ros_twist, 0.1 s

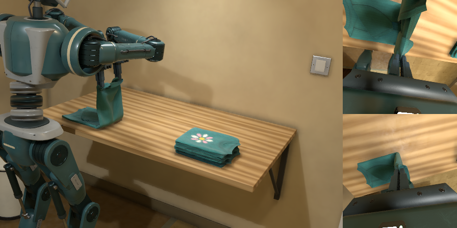R 445 -74 1018, 0 -14 -99, 0 -99 14, 4. L 306 -80 1015, 1 -14 -99, 1 -99 14, 6. Base. Camera -1076 -1193 1544, 83 44 -35, 49 -87 7

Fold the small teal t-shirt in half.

right_twist: {linear: {x: -0.003, y: -0.042, z: -0.001}, angular: {x: 0.00, y: 0.00, z: 0.00}}
right_gripper: {position: 0.006}
left_twist: {linear: {x: -0.008, y: -0.047, z: -0.001}, angular: {x: 0.00, y: 0.00, z: 0.00}}
left_gripper: {position: 0.007}
cmd_vel: {linear: {x: -0.001, y: 0.043}, angular: {z: 0.00}}
